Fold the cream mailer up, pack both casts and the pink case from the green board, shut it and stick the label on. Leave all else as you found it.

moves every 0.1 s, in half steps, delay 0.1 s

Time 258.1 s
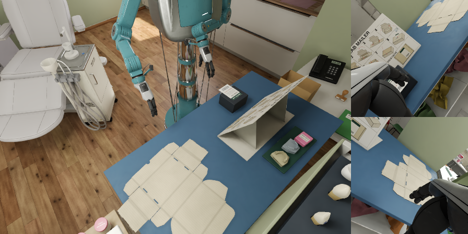C551 R455690421500600500544500410096t515488623i521606624m504606625e417637508 L531690489500600500456500590096t515512623i521394624m504394625e563649571

hold
R521482493496486502500 L524486497498500500500
R554456483492466503500 L560464493494500501500
R578436475489452505500 L585448490492500503500
R584432474487448506500 L593444489492502503500
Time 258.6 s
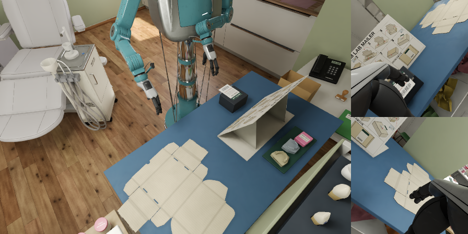C551 R464682418498600495561497421096t515488623i521606624m504606625e416635502 L541684488499600497456503590096t515512623i521394624m504394625e570648573

R582432474487448506500 L593446489492502501500
R580432474489448505500 L591446489492500501500e569486504
R580432474489448505500 L591444489492500501500
R581432472487448506500 L591444489492502501500
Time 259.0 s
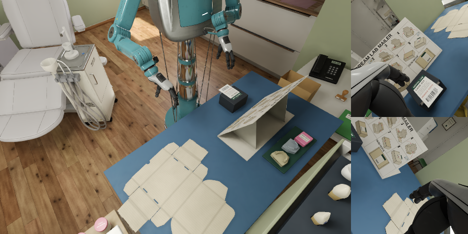C551 R481668412497599484586495450096t515488623i521606624m504606625e420630487 L560672485498600491457507590096t515512623i521394624m504394625e584646575

R582432474487448506500 L591444489492502501500
R582430474488448503500 L591446489492500503500
R582432474488448503500 L591446489492500503500
R581432472487450506500 L591446489492500501500
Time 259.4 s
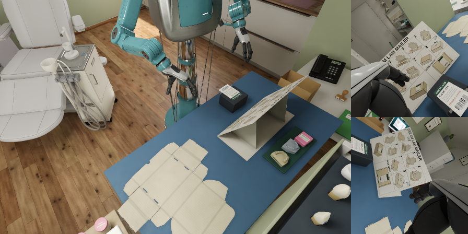C551 R499653406501597475599495486096t515488623i521606624m504606625e430623472 L580661483496599485458512590096t515512623i521394624m504394625e597640576

R582432474487450506500 L591444489492500501500
R580432474487448506500 L591444489492502501500e563458509
R580432474487448506500 L591446489492502503500
R579432472487448506500 L593446489492500503500
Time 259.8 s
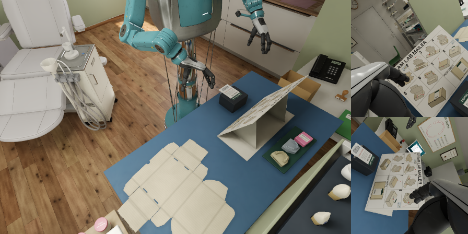C551 R516639400508594467597500524096t515488623i521606624m504606625e447612460 L599649480495598480459517590096t515512623i521394624m504394625e610632578

R560448481490462503500 L593444489492500501500
R527474491496482500500 L591444489492500501500
R504496498 L589444489490500501500
L589444489490500501500
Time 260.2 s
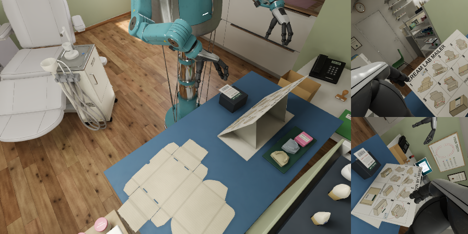C551 R524632398512593465591503541096t515488623i521606624m504606625e456605455 L618637478493596474459521588096t515512623i521394624m504394625e619624579

L591446489492500501500
L593446489492502501500
L593446489492502503500
L591444489492500503500
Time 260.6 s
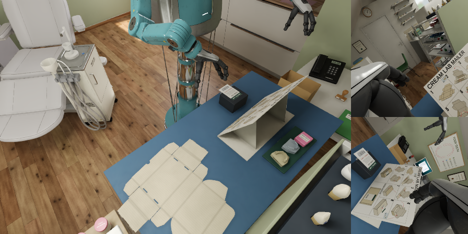C551 R524632398512593465591503540096t515488623i521606624m504606625e456605455 L637626475491595469459526588096t515512623i521394624m504394625e625615578

L589444489490500501500
L589446489490500501500
L591446489492500501500
L593444489492500501500
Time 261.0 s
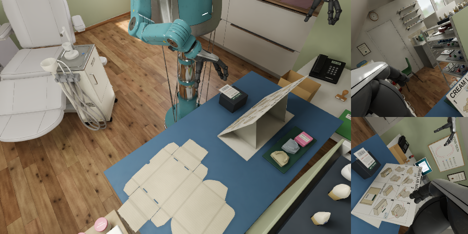C551 R524632398512593465591503540096t515488623i521606624m504606625e456605455 L657614473490592463459530586096t515512623i521394624m504394625e629608573

L591446489492500501500
L589446489492500501500
L566460492494500501500
L532482496
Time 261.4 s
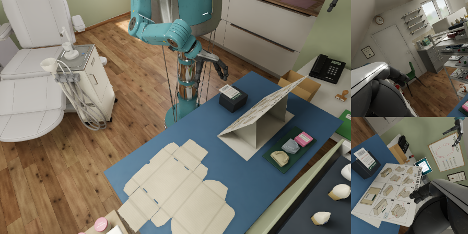C551 R524632398512593465591503540096t515488623i521606624m504606625e456605455 L674603471488590458459534585096t515512623i521394624m504394625e632600563

hold
hold
hold
L500500500 B500498500
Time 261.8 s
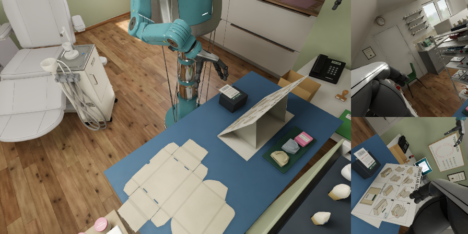C551 R524632398512593465591503540096t515488623i521606624m504606625e456605455 L675603471489590458459535585096t515512623i521394624m504394625e632599562

B500492502
B500485504
R496500498 B500477505
R496500498500500500500 B500469506
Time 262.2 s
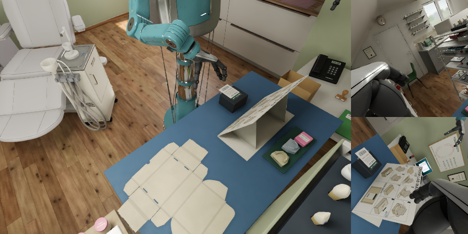C551 R521632395513593465591503541096t515488623i521606624m504606625e452605452 L671603470489590457458535584096t515512623i521394624m504394625e627599561

B500461508
B500455510
B501450511
B501445512
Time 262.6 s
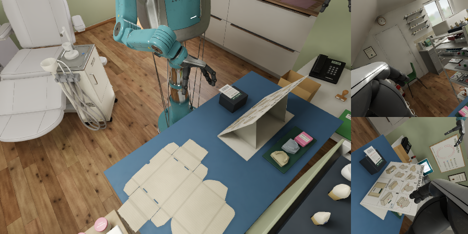C551 R508632387513593465590503544096t515488623i521606624m504606625e438605442 L656603466490590457456535583096t515512623i521394624m504394625e610599556

B501440514
B501436515
B501433515
B500431515
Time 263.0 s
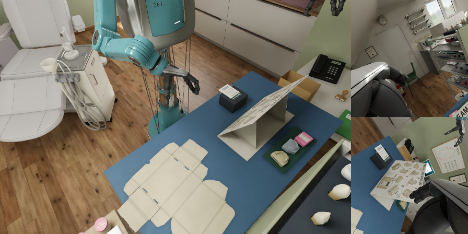C551 R491632375515593466588503548096t515488623i521606624m504606625e418605427 L635603460492590457452535581096t515512623i521394624m504394625e585599548

B500430515
B501429515
B501429516
B501430516
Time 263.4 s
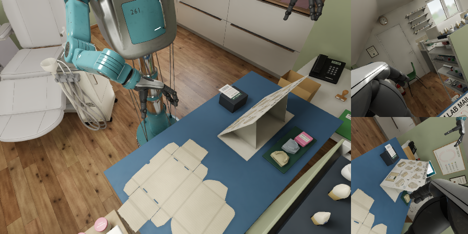C551 R471632360517593467586503552096t515488623i521606624m504606625e397605409 L612603452494590456449535578096t515512623i521394624m504394625e558599538

B501432515
R500500500 B501435514
B501439513
B501444513
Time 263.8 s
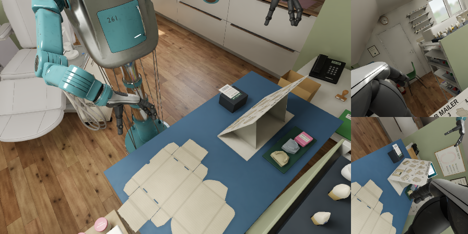C551 R454632346518593468583503555096t515488623i521606624m504606625e378605391 L590602444496590456445535576096t515512623i521394624m504394625e533599527

B500449512
B500454510
B500461508
B500468507
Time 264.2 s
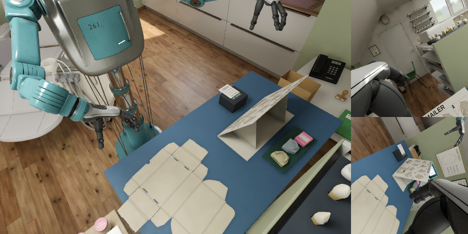C551 R443632335519593468581503558096t515488623i521606624m504606625e365605378 L576602437498590456443535574096t515512623i521394624m504394625e516599519

B500475506
B500482504
B500489502
hold
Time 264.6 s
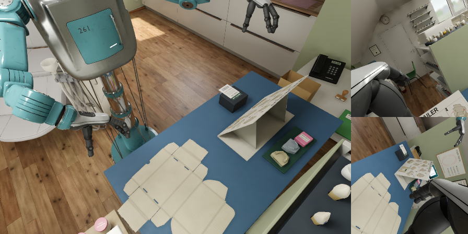C551 R438632330520593468581503559096t515488623i521606624m504606625e360605372 L570602434498590456442535574096t515512623i521394624m504394625e508599515

hold
hold
hold
hold
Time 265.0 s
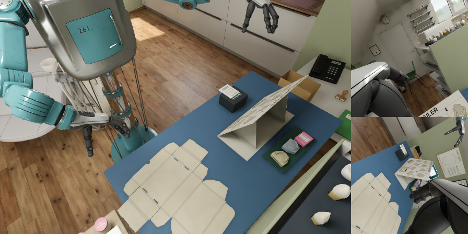C551 R439632331519593468581503559096t515488623i521606624m504606625e360605372 L570603435498590456442535574096t515512623i521394624m504394625e508599515

hold
hold
hold
hold
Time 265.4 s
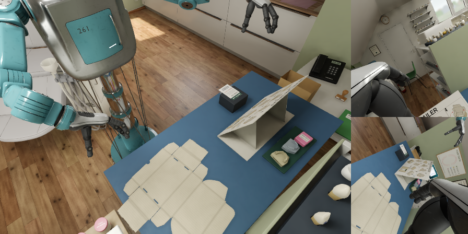C551 R438632331519593468581503559096t515488623i521606624m504606625e360605372 L570603434498590456442535574096t515512623i521394624m504394625e508599515

R500504500 L500502500
R500510500e500510500 L500508500e500510498
R500518500e502520500 L500518500e500520498
R500524500e502528500 L500528500e500528498
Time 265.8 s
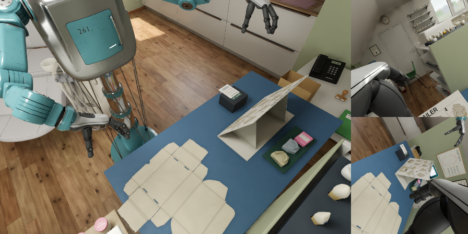C551 R438634331519593468581503559096t515488623i521606624m504606625e360607372 L570604435498590456442535574096t515512623i521394624m504394625e508601515

R500530500e502534500 L500532500e500534498
R500540500e500540500 L500538500e500540498
R500546500e500546500 L500546498e500546498
R500552500e500550500 L500552498e500550500
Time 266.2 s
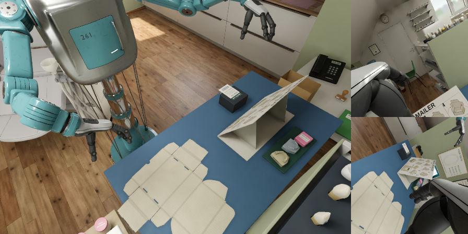C551 R438642331519593468581503559096t515488623i521606624m504606625e360615372 L570613434498590456442535574096t515512623i521394624m504394625e508609514

R500552500e500550500 L500552500e500550500
R500546500e500546500 L500544500e500546500
R500540500e500542498 L500540500e502542500
R500540500e500544498 L500542500e502542500
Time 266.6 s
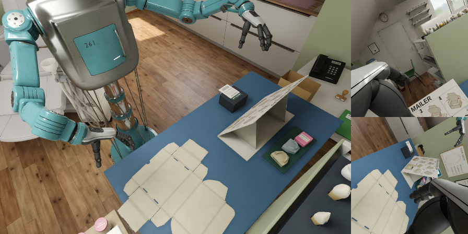C551 R438653331519593468581503559096t515488623i521606624m504606625e360625372 L570623434498590456442535574096t515512623i521394624m504394625e508619514

R500542500e500544498 L500544500e502544500
R500540500e500544498 L500542500e502542500
R500538500e500542496 L500538500e502542498
R500542500e500544496 L500540500e502544500
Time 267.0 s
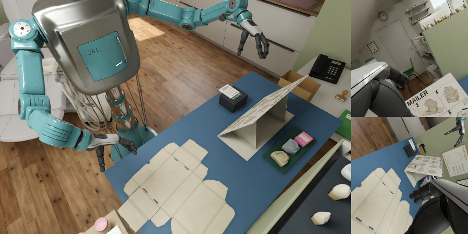C551 R438661331519593468581503559096t515488623i521606624m504606625e360634372 L570631434498590456442535574096t515512623i521394624m504394625e509629514

R500542500e502546496 L500542500e502544500
R500542500e502546496 L500542500e504544500
R502542500e502546496 L500544500e502544500
R500544500e500546496 L500544500e502544500
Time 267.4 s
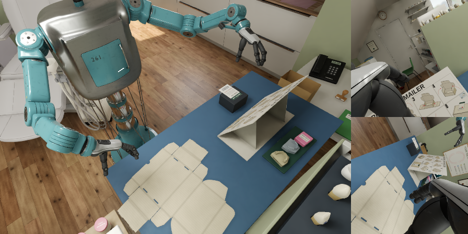C551 R438670331519593468581503559096t515488623i521606624m504606625e360644371 L570641434498590456442535574096t515512623i521394624m504394625e509638515

R500542500e500544496 L502540500e504542500
R500540500e500544496 L500540500e504542500
R500540500e500544496 L500540500e504542500
R500542500e500544496 L500540500e504542500
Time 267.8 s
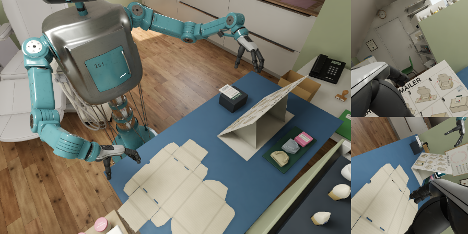C551 R438679331519593468581503559096t515488623i521606624m504606625e359654371 L570649434498590456442535574096t515512623i521394624m504394625e509647515

R500538498e499542494 L500536500e504540500
R500536498e499542494 L500536500e504540500
R500536500e499542494 L500538500e504540500
R500540500e499544494 L500540500e504540502
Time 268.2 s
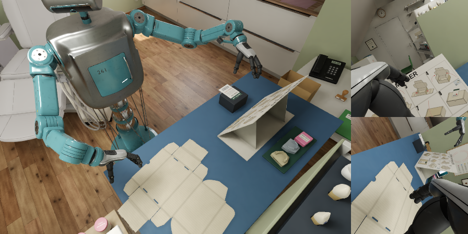C551 R438687330519593468581503559096t515488623i521606624m504606625e359663370 L570657434498590456442535574096t515512623i521394624m504394625e510656515

R500542500e499546494 L500544500e504542502
R500542500e499546494 L500542500e504544500
R500540500e499546494 L500540498e504542500
R500538500e499544492 L500538500e506540501
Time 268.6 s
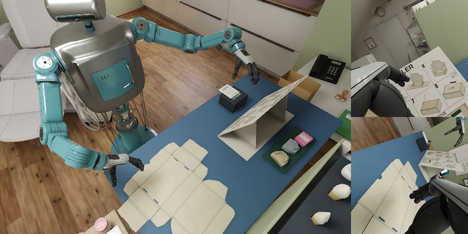C551 R438695330519593468581503559096t515488623i521606624m504606625e359672369 L570666434498590456442535574096t515512623i521394624m504394625e511665515

R500542500e499546492 L500542500e506542501
R500542500e499546492 L500540500e506544499
R500542500e499546492 L500540500e506544499
R500540500e499546492 L500540500e506542501
